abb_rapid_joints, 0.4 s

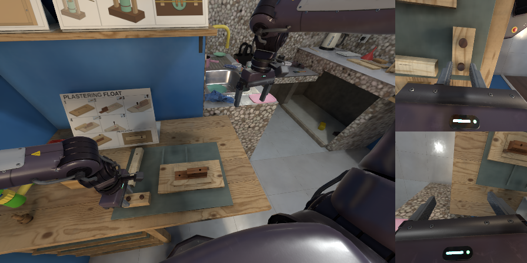R joints -23 141 24 90 -80 46 116, 483 -378 303, 0 0 -100, 0 100 0, 110. L joints 116 39 -128 124 -62 5 -115, 383 161 56, 0 0 -100, -97 25 0, 36. Torso joints 674. Base. Camera 131 -29 587, 66 -24 -71, -34 -94 0
T_ROB_R: MoveAbsJ [-23.3,141.1,24.1,89.8,-79.6,45.7,116.0], vmax, fine, tool0;
T_ROB_R: g_MoveTo 110.0;
T_ROB_L: MoveAbsJ [116.4,39.3,-128.1,124.1,-61.7,5.4,-115.0], vmax, fine, tool0;
T_ROB_L: g_MoveTo 35.5;
Set_torso [674.4];
Set_base [0.0,0.0,0.0];

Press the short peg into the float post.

T_ROB_R: MoveAbsJ [-23.4,141.2,24.1,89.7,-79.6,45.7,115.9], vmax, fine, tool0;
T_ROB_L: MoveAbsJ [116.4,39.3,-128.1,124.1,-61.7,5.5,-115.0], vmax, fine, tool0;
T_ROB_L: g_MoveTo 3.0;
